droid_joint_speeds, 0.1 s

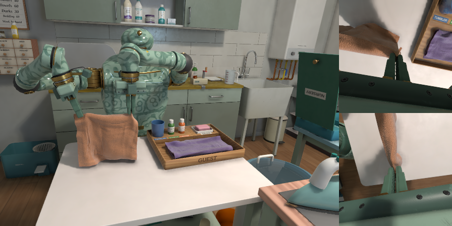R joints 107 59 -68 98 -117 128 -91, 509 -284 227, 0 29 -96, 100 0 0, 5. L joints 125 -9 -92 60 150 -118 110, 514 -97 226, 0 0 -100, -1 100 0, 4. Torso joints 210. Base. Camera 1315 -214 495, -89 31 -32, 32 95 4

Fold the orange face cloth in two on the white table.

[0.11, 0.00, -0.01, -0.03, -0.01, 0.11, -0.05, 1.00, 0.03, -0.04, 0.01, -0.05, 0.04, -0.03, 0.01, 1.00, 0.000, 0.000, 0.000, 0.00]
